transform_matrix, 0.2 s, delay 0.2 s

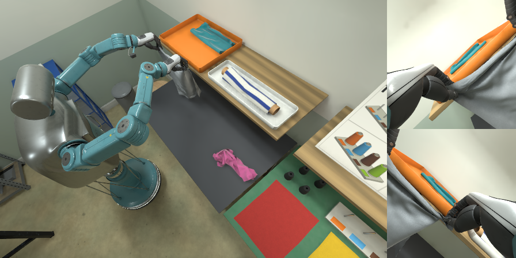R 695 -122 425, 49 4 -87, 86 8 50, 0, tips 13 50 121, 22 51 124, 3 54 125. L 695 117 426, 49 -5 -87, -87 7 -49, 0, tips 14 -43 125, 22 -53 126, 4 -48 125. Base. Camera 367 -798 1073, 21 47 -86, 79 -59 -13
right matrix: -0.089 0.865 0.494 0.695 0.996 0.080 0.038 -0.122 -0.006 0.496 -0.868 0.425; gripper: 0.000; thumb: 0.013 0.050 0.121; index: 0.022 0.051 0.124; middle: 0.003 0.054 0.125
left matrix: -0.088 -0.870 0.485 0.695 -0.996 0.075 -0.046 0.117 0.004 -0.488 -0.873 0.426; gripper: 0.000; thumb: 0.014 -0.043 0.125; index: 0.022 -0.053 0.126; middle: 0.004 -0.048 0.125
base: 0.000 0.000 0.000

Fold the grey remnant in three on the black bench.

right matrix: -0.089 0.862 0.499 0.695 0.996 0.079 0.040 -0.121 -0.005 0.500 -0.866 0.438; thumb: 0.019 0.073 0.107; index: 0.019 0.033 0.114; middle: 0.005 0.043 0.119
left matrix: -0.089 -0.866 0.492 0.695 -0.996 0.075 -0.047 0.117 0.004 -0.494 -0.869 0.437; thumb: 0.020 -0.079 0.105; index: 0.019 -0.027 0.113; middle: 0.005 -0.035 0.118
